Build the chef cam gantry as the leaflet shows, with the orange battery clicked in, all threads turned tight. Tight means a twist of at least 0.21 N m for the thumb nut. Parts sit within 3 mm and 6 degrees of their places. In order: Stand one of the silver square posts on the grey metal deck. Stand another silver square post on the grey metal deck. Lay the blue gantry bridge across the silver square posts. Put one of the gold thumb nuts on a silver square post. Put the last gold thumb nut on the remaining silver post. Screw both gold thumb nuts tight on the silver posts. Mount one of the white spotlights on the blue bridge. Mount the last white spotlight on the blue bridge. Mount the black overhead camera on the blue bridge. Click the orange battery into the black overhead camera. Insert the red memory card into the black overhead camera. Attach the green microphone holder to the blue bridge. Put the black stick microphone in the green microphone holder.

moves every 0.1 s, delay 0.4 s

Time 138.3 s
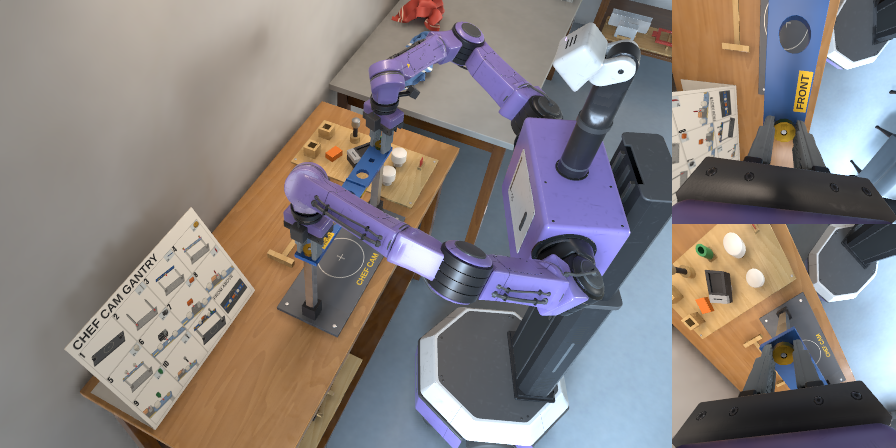C552 R535760521500600500567500426027e591722581 L491760437500600500585500447028e558704386

hold
hold
hold
hold
hold
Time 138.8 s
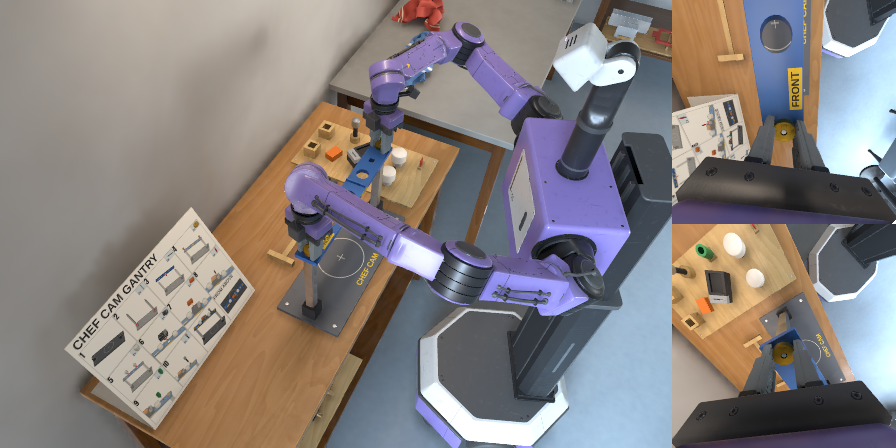C552 R535760521500600500567500426027e591722581 L491760437500600500572500430027e558705386

L501500500
hold
R500499500500505500500
R500499500500513500500
R500499500500518500500
R500499500500520500500
R500499501500516500500
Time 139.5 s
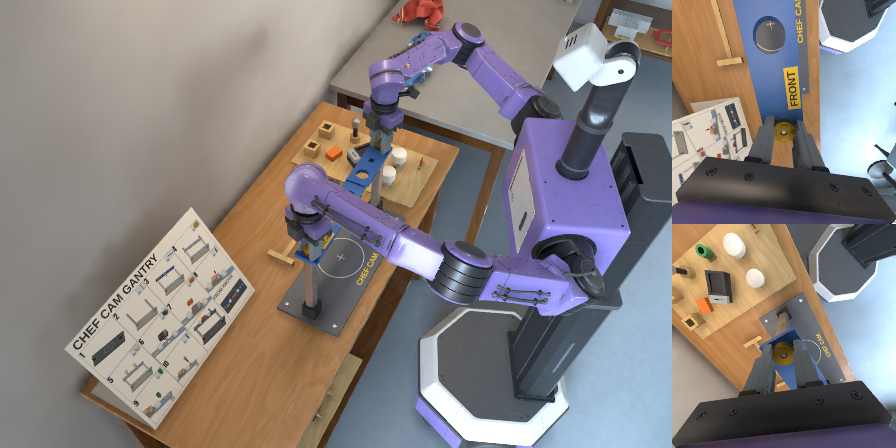C552 R535760521500600500567500426027e591722581 L491760437500600500569500428027e558705386

hold
hold
hold
hold
hold
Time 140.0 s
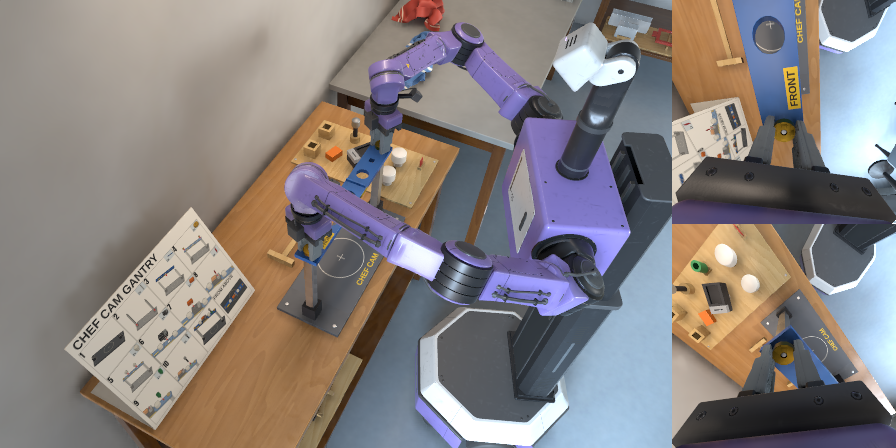C552 R535760521500600500553500415029e591722581 L491760437500600500569500428027e558704386

R500500500500502501514 L501500500500502500515
hold
R500500500
L500499500
R500493500 L500493500
R500481500500499500500 L500481500500499500500
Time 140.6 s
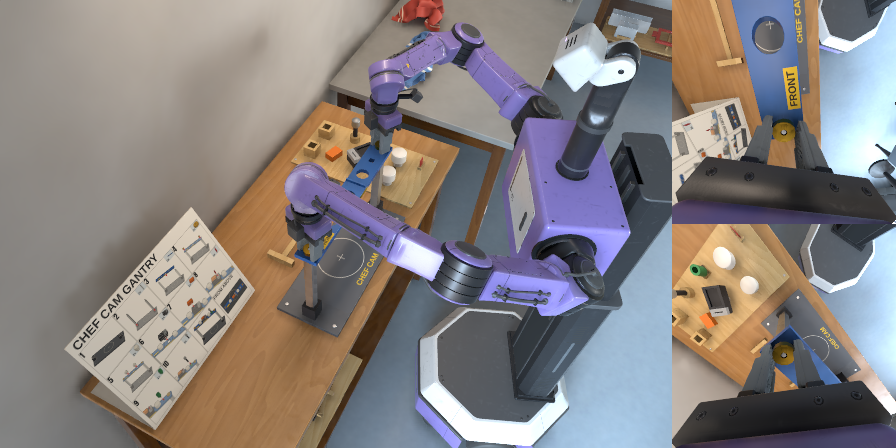C552 R535760521500600500552500414037e591722581 L491760437500600500569500427042e558704386

R498469504500492500500 L502469496503493497500
R494462511500482500500 L505459489508482493500
R490467521500471500506 L509456479515470489500
R487480530500462499500 L511455469520460487500
R486495536500457499505 L512457463524455487500
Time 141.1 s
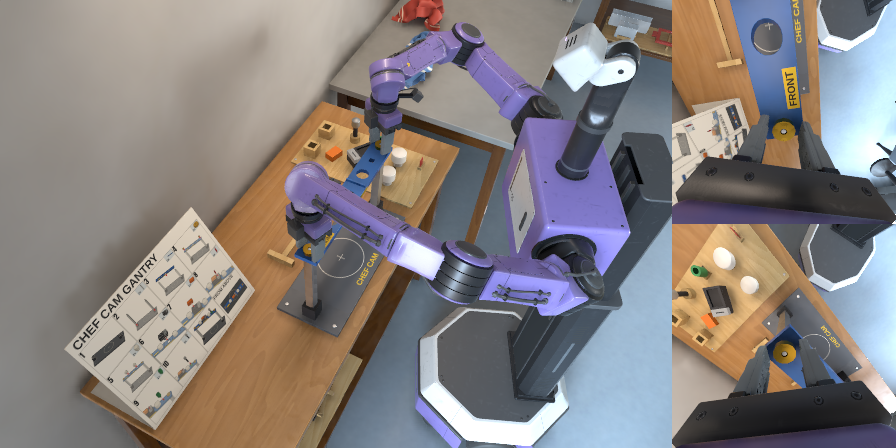C552 R535758521500600500551500414042e591722581 L491758437500600500568500426042e558704386

R488508540501455499500 L512459458527452489500
R492517541501454500505 L512461456529451492500
R496524540502454500500 L511463454530451496500
R500528538503454500505 L509464452530451500500
R503530537503454500500 L508466450530451503500
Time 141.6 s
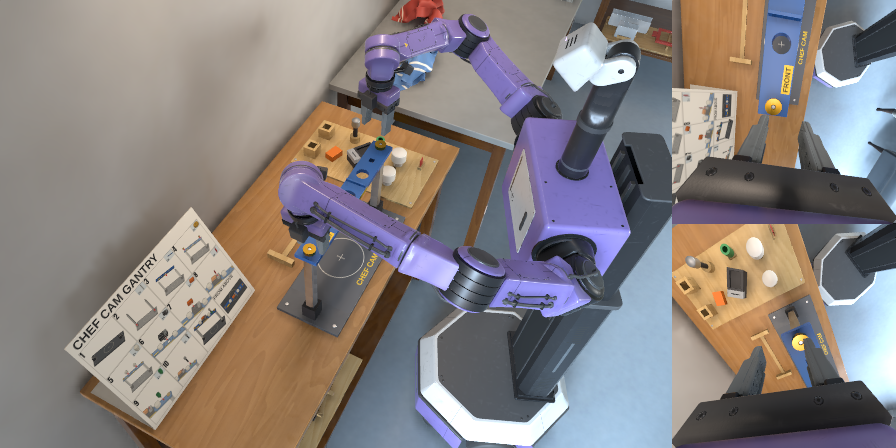C552 R531748529500600500577500437053e593715581 L494743429508598519590501456042e562702378

R505531536504453500505 L506468451528454506500
R507532535505453501500 L506471454525458508500
R509533533506454502500 L505475461519467508500
R512534531506454503500 L504481468513476506500
R513534530507455504500 L503487478508486504500
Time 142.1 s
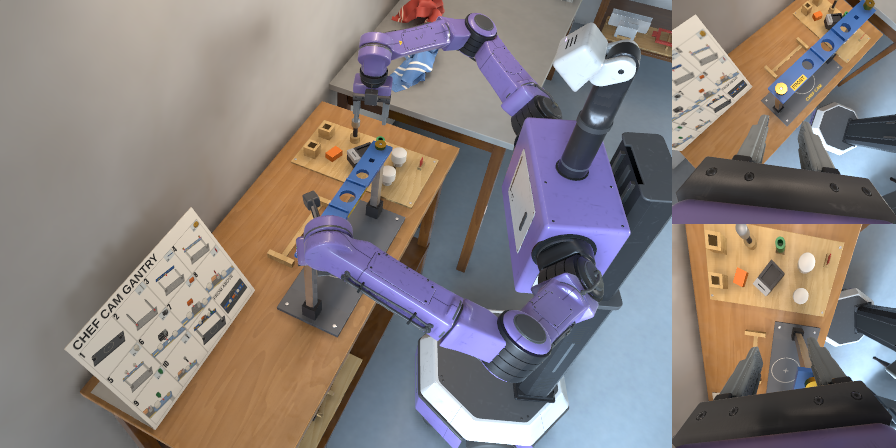C552 R529756544500600502600500491063e600718585 L497729412488583555598502519042e577709350

R514534529508455505500
R515533527508455507500
R517532525508455509500 L500499498
R518532522508456511500
R519531520508456513500
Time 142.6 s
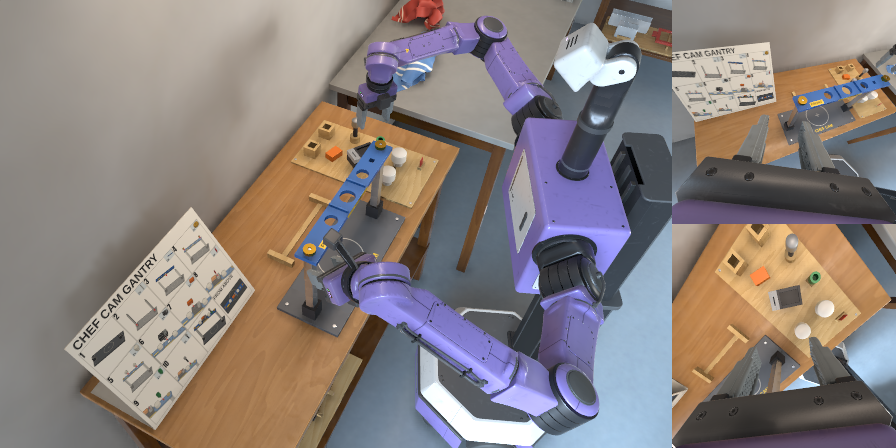C552 R533769556495600508587501549068e609724591 L499720397456565561581500558042e594720335

R520530518507457515500
R520529516505457516500
R521528514503458519500e575541487
R522527512501459520500
R523525511499460522500
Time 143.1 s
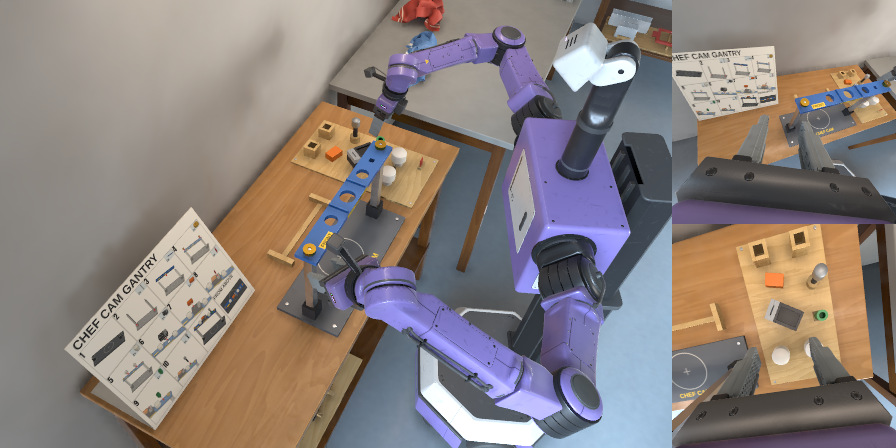C552 R539781566477597510545501589068e627735596 L499719396454564561580500560042e595721335

R524523509497461523500
R524522507495464523500
R525521506494468522500
R524519506494474518500
R522516505495481514500
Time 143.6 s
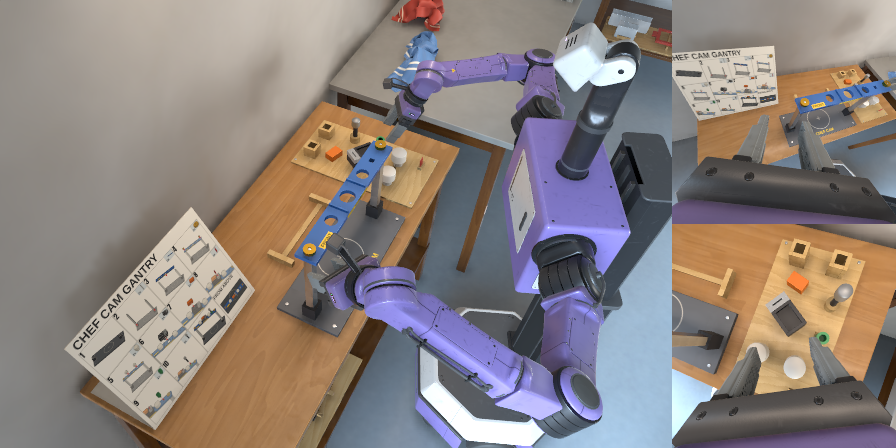C552 R548793572451587492486502599068e660753589 L499719396454564561580500560042e595721335

R517512504496488509500
hold
R505504501499497502500
hold
hold
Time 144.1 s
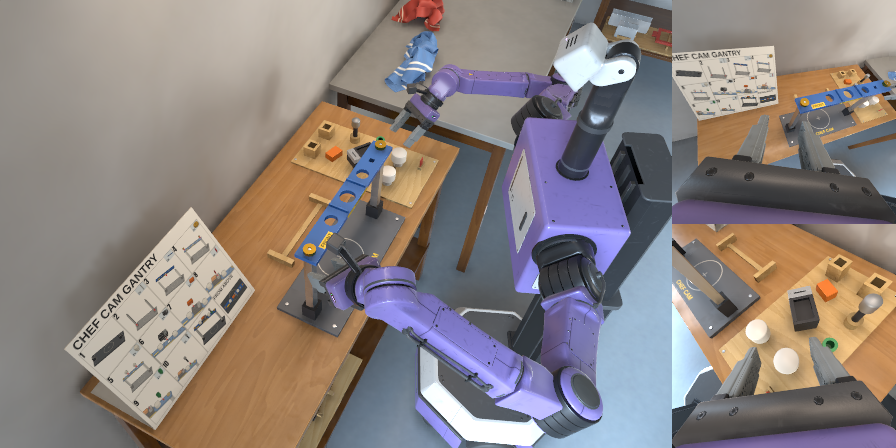C552 R556800573440573467452501588068e672760580 L499719396454564561580500560042e595721335

hold
hold
hold
hold
R500501500
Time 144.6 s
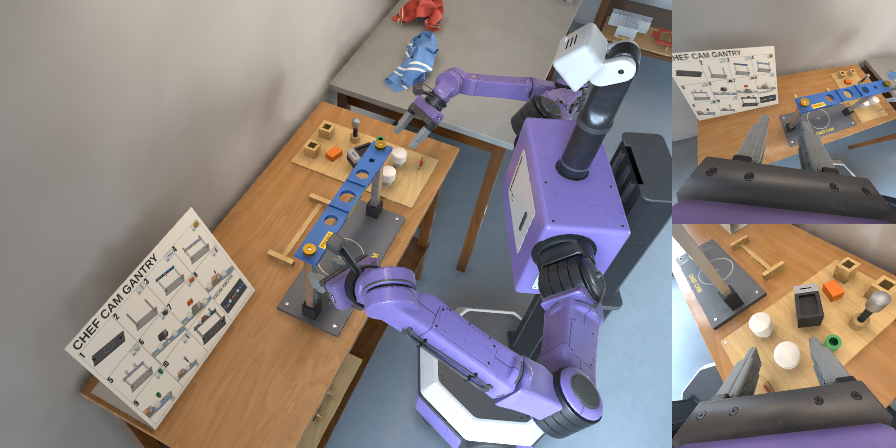C552 R559802574439569462447500585068e674761578 L499719396454564561580500560042e595721335

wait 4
R496507497
R492515494
R489524492
R488530492
R491531495
R495529497
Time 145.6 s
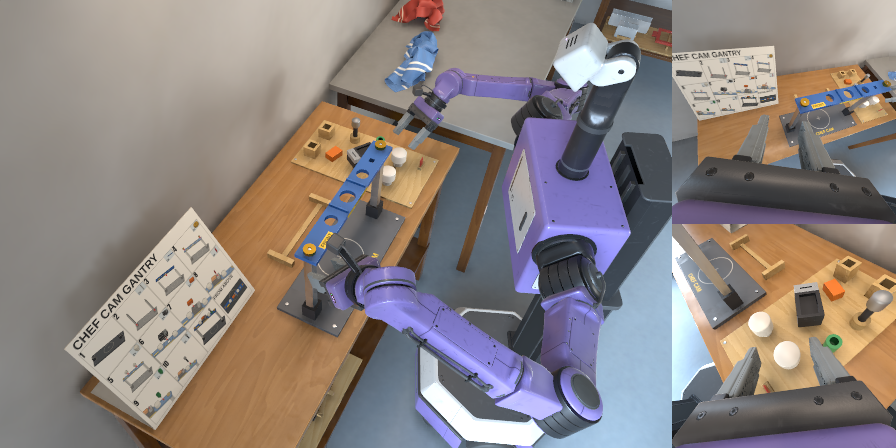C552 R558803574439569462447500585068e674761578 L499719396454564561580500560042e595721335

R498524499
R500519500
R500513500
hold
R500503500
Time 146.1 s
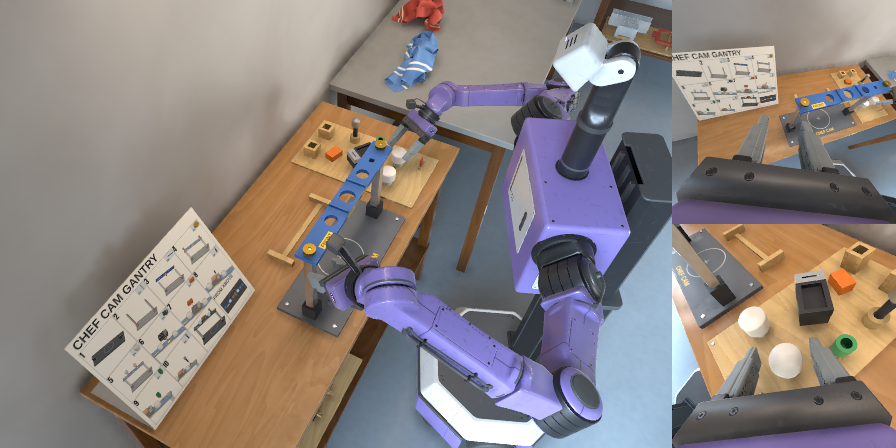C552 R555814572439569462447500585068e670763580 L499719396454564561580500560042e595721335

hold
hold
R500500500500500500460
R500500500500500500460
R500500500500500500460
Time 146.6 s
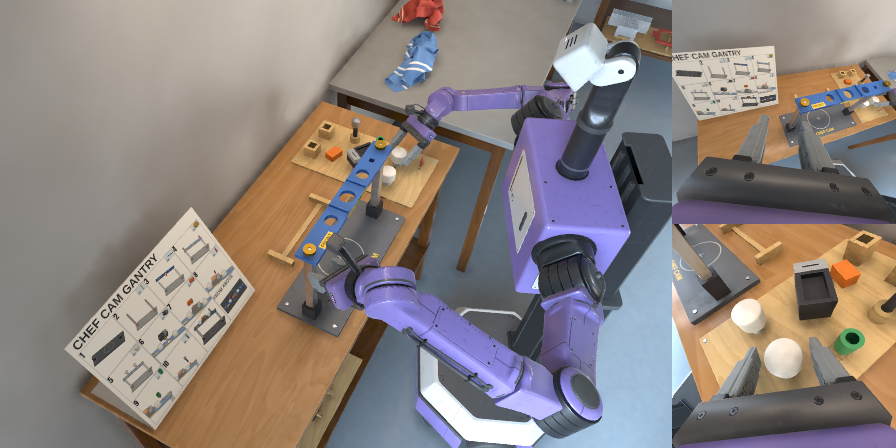C552 R554818572439569462447500585068e670764580 L499719396454564561580500560042e595721335

R500500500500500500490
R500497500500500500490
R500486500500500500490
R499472499
R497453497
R494439494
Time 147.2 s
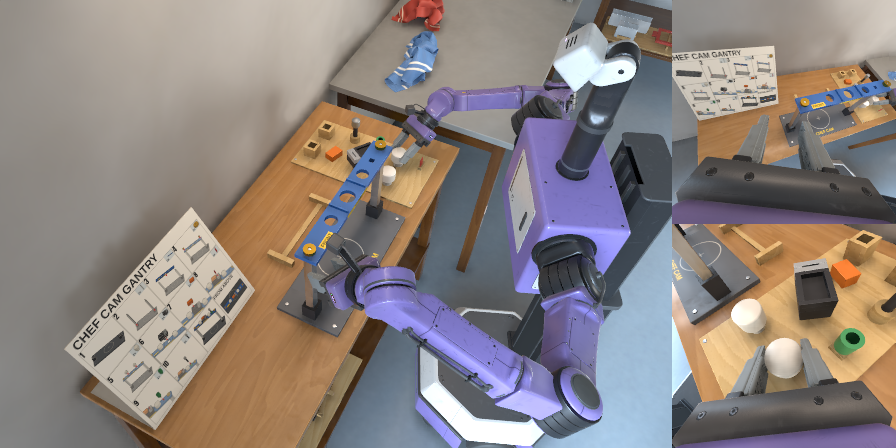C552 R554818572439569462447500585046e670764580 L499719396454564561580500560042e595721335

R490429490
R485426486
R481427482
R477428478
R473431473
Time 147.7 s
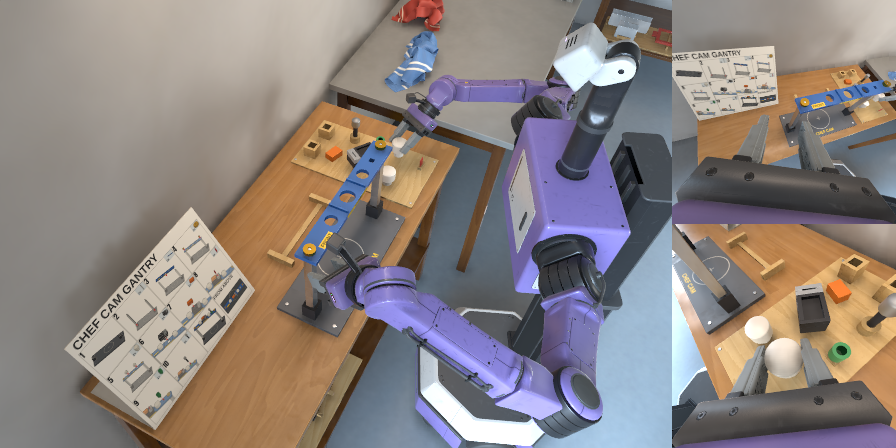C552 R553801570439569462447500585046e670761581 L499719396454564561580500560042e595721335

R470433469
R468437465
R466440462
R465443458
R463446455
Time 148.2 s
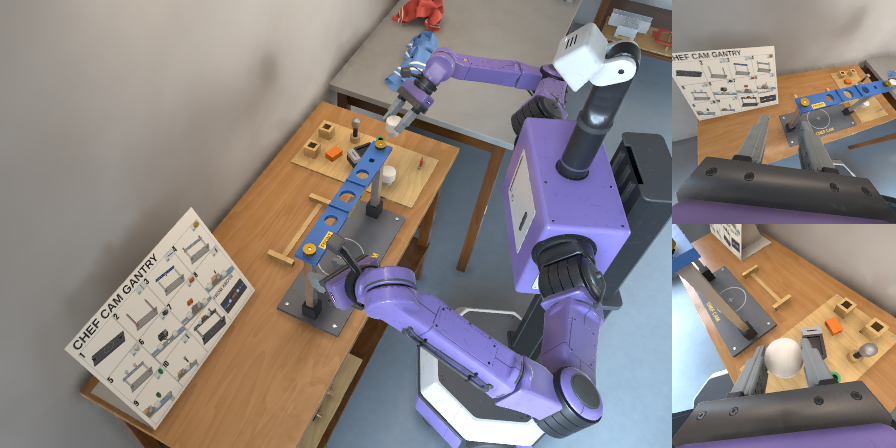C552 R546777563439570462447500585046e663757586 L499719396454564561580500560042e595721335

R463450451
R462453448
R463458444
R463461441
R464467438
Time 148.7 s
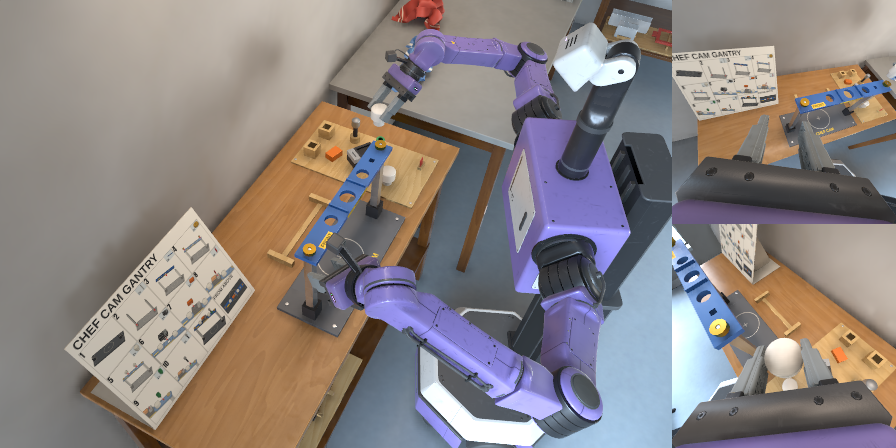C552 R532755549439570462447500585046e643745595 L499719396454564561580500560042e595721335

R465471435e441454478
R467477432
R469482429
R472488427
R476493425
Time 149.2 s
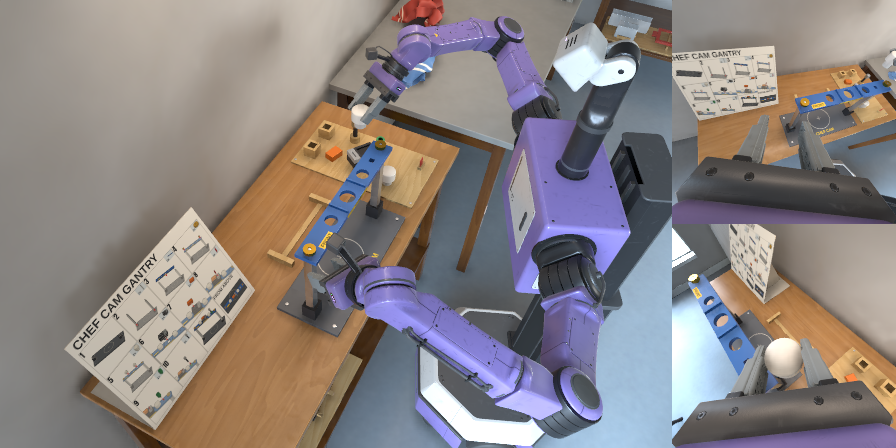C552 R518740527439570462447500585046e621725594 L499719396454564561580500560042e595721335

R480500424
R485506423
R490513424
R495518426
R500522433
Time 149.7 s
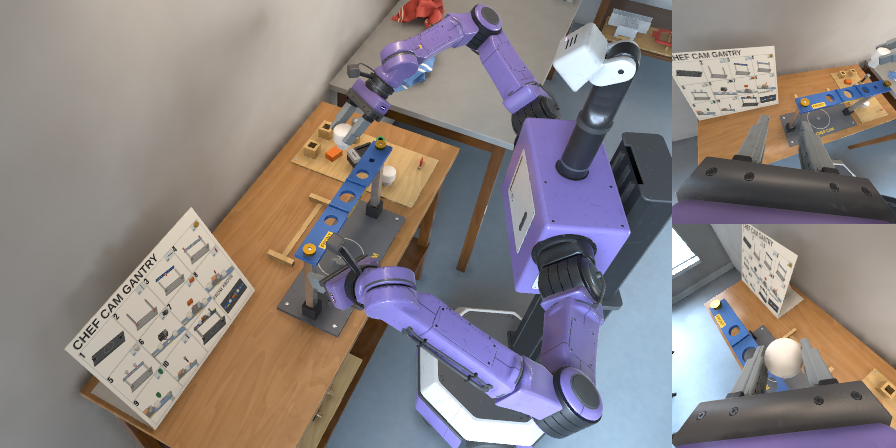C552 R507734501439570462447500585046e600710582 L499719396454564561580500560042e595721335

R504523443
R506521456
R506517469
R505511482
hold
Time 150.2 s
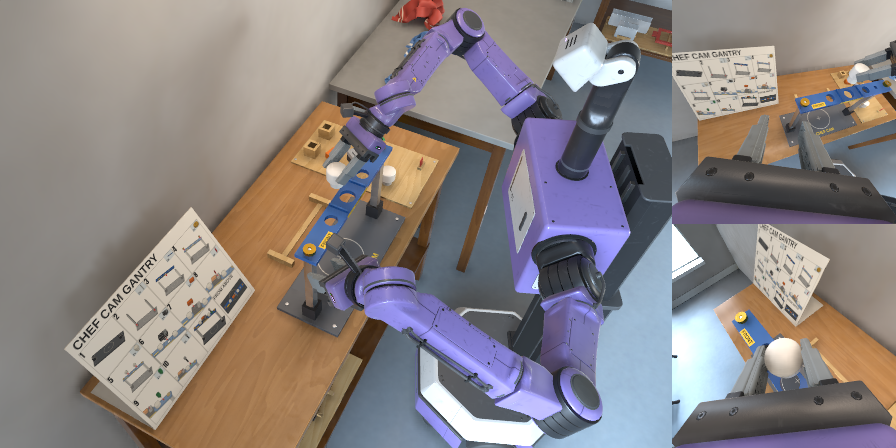C552 R504739473439570462447500585046e584703565 L499719395454564561580500560042e595721335

hold
hold
hold
hold
hold
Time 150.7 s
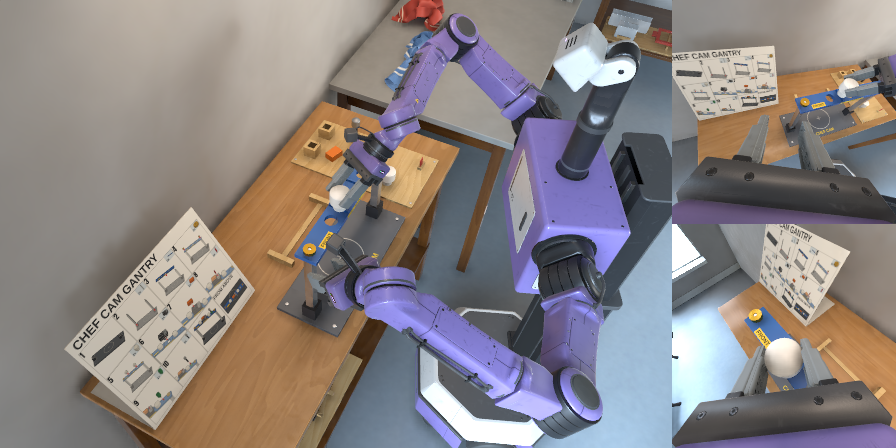C552 R506744463439569462447500585046e579702558 L499719396454564561580500560042e595721335

R493505495
R486510490
R484514488
R486515489500500500500
R491514493
R496513497
R499514499
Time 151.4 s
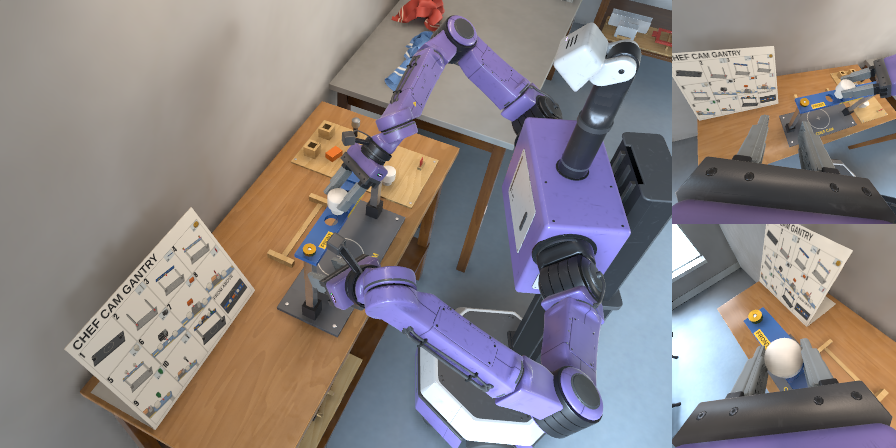C552 R503747460439569462447500585046e577703555 L499719396454564561580500560042e595721335

R500517500
R500519500
R500519500
R500513500
R501508500
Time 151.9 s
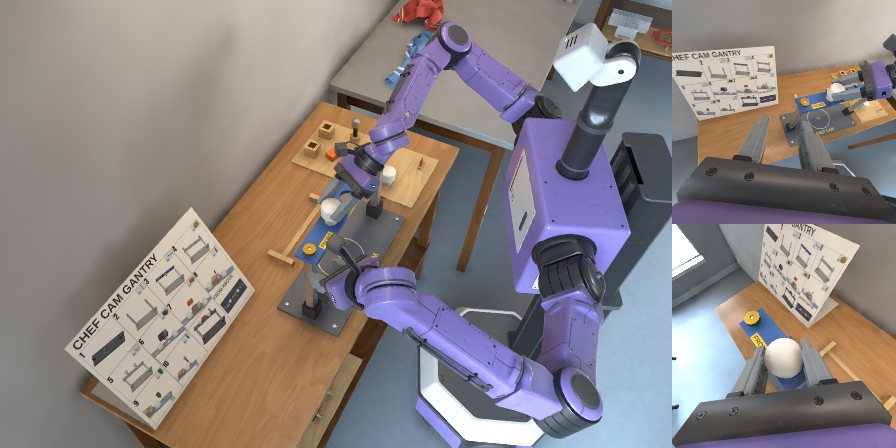C552 R501752459439569462447500585046e574705553 L499719396454564561580500560042e595721335

hold
hold
hold
R500501500500500499513
hold
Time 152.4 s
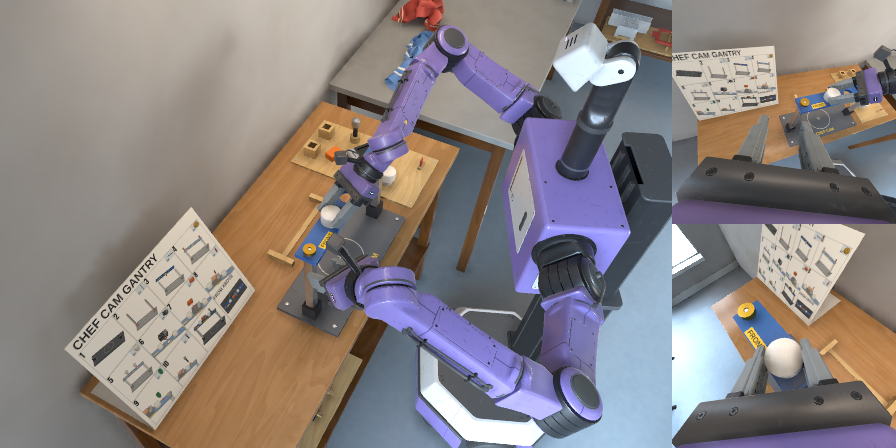C552 R501757459439569462447500585046e573707553 L499719396454564561580500560042e595721335

hold
hold
R500497500
R500488501
R501476502
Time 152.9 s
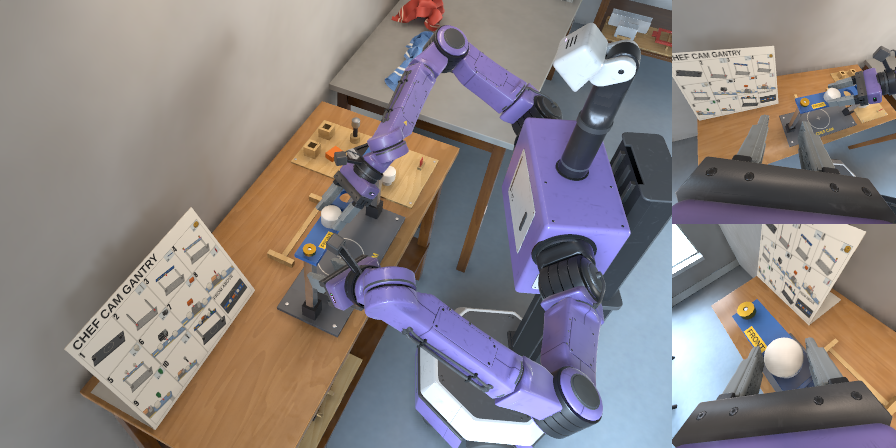C552 R501758459439570462447500585059e573707553 L499719396454564561580500560042e595721335

R504465508
R509458517500499501503
R516457532500498500500
R523460546500497500500
R528466557500496500500
R531472564500496500504
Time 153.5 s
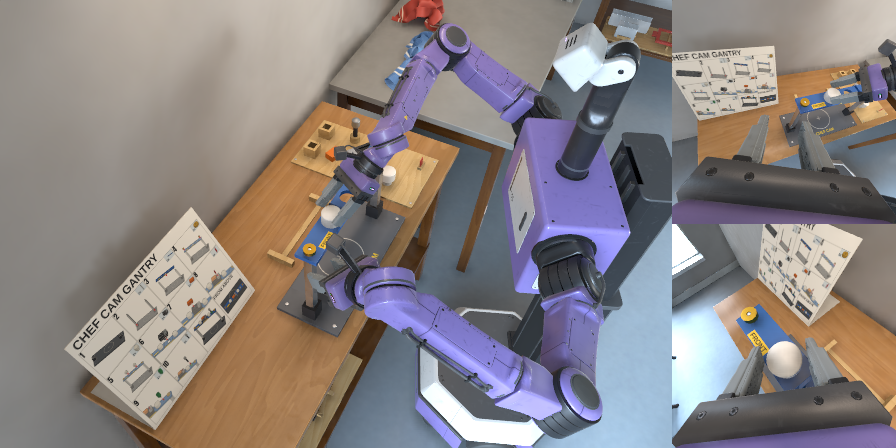C552 R501751460439570462447501585059e576704554 L499719395454564561580500560042e595721335

R533481567500496500500
R535488569500496499500
R535496569500495499500
R535503570500495499504
R535511569500495500500
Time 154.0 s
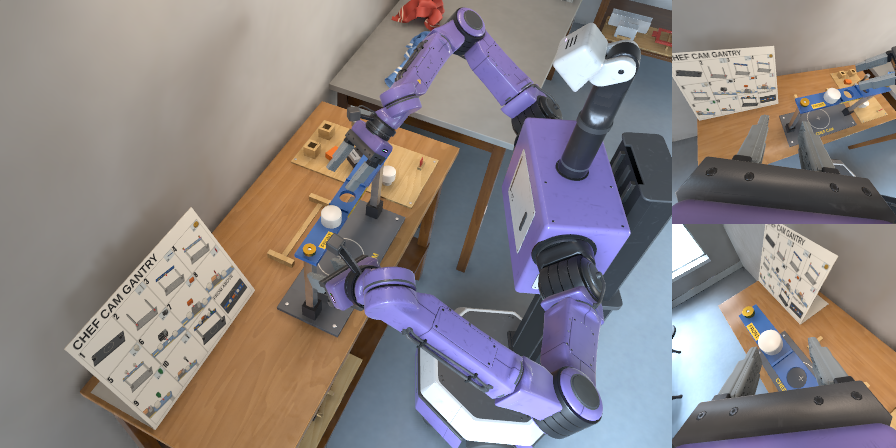C552 R509738475440569460444500583066e586703568 L499719396454564561580500560042e595721335

R534517568501496500500
R534524566501496500500
R533530564501496499500
R532536562500495499500
R530542560500495499500
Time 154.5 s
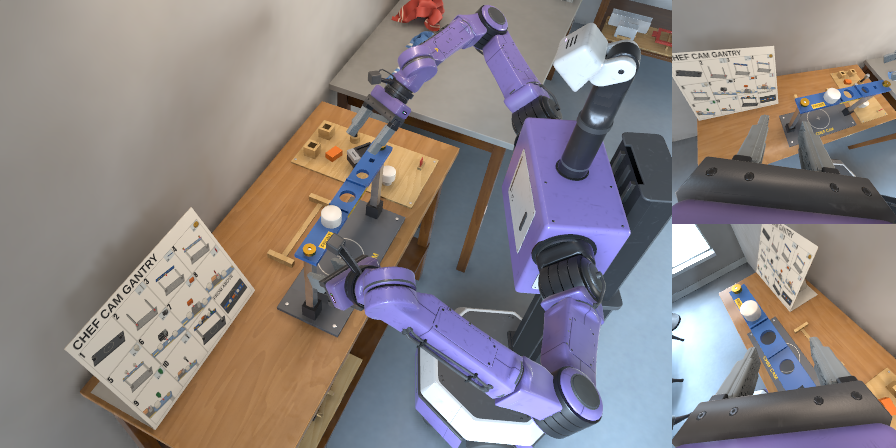C552 R521736501443569456439500579070e607714587 L499719396454564561580500560042e595721335

R528547557500496499500
R527552553500496499500
R525557549500496499500
R524561545501496499500
R521564541501496499500
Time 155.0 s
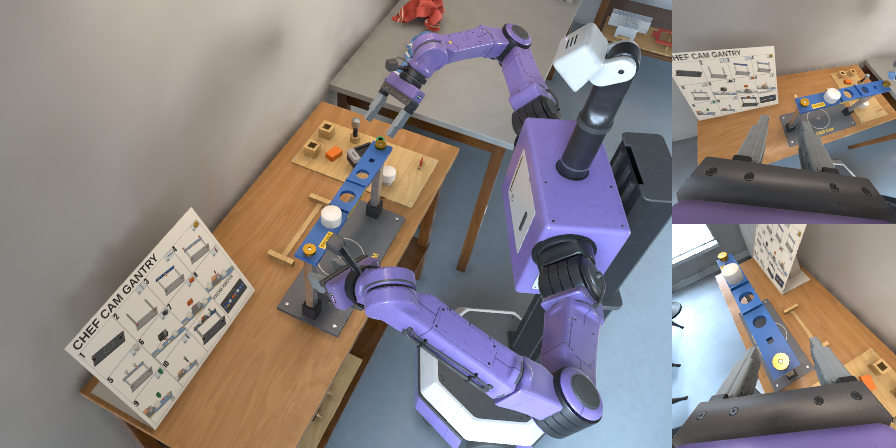C552 R534746525445569453435500576070e630734596 L499719396454564561580500560042e595721335

R519567536501496499500
R516570530500496499500e530513488
R514571525500496500500
R511567519500497500500
R508560513501497500500
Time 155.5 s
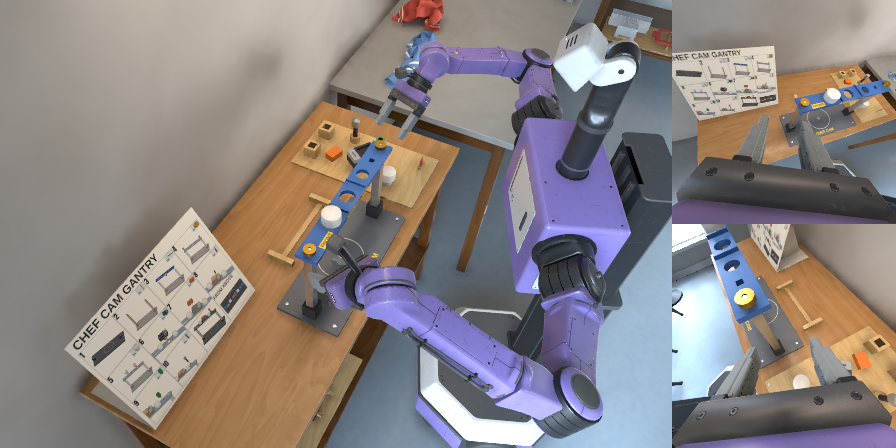C552 R543767544448569450431500572070e650750593 L499719396454564561580500560042e595721335

R505548508
R503536504
R501522501
hold
R500504500
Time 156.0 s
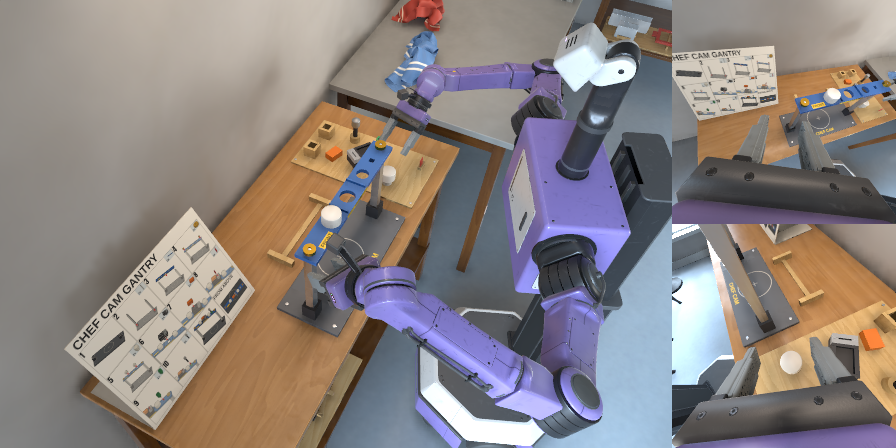C552 R548795554451569447427500568070e659755589 L499719396454564561580500560042e595721335

hold
hold
R497508497
R494516494
R491524491
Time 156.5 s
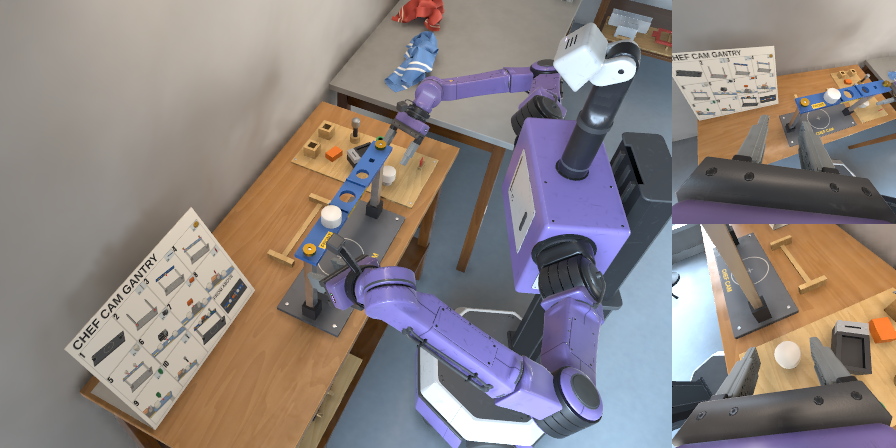C552 R548802554451570447427500568070e659755589 L499719396454564561580500560042e595721335

R490529490
R492530492
R496529495
R499525498
R500520500
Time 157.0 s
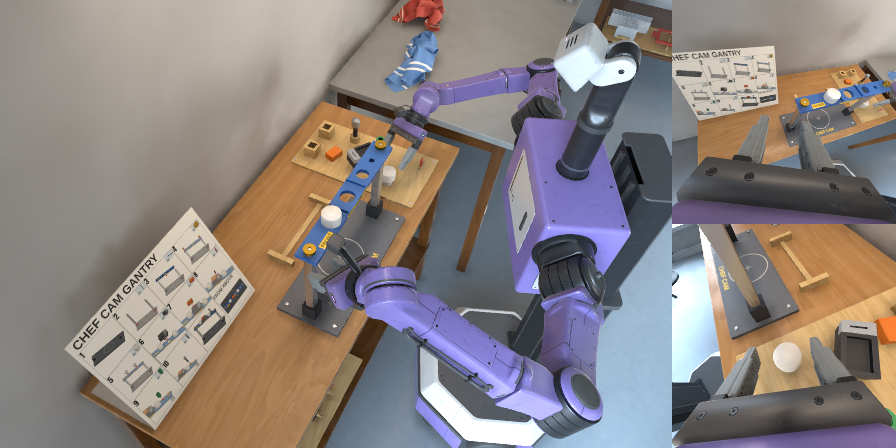C552 R546808552451570447427500568070e655754590 L499719396454564561580500560042e595721335

hold
R500507501
hold
hold
hold
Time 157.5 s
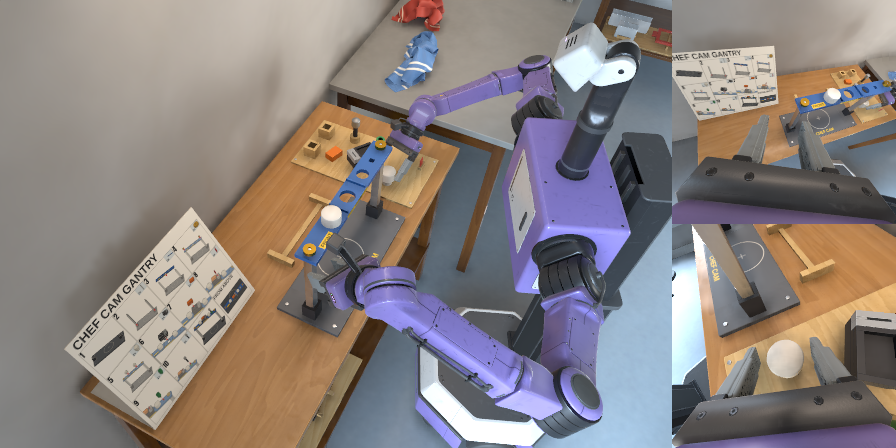C552 R545816551451570447427500568070e651753592 L499719396454564561580500560042e595721335

hold
R500500500500500500460
R500500500500500500460
R500500500500500500460
R500500500500500500490
R500493500499500500490
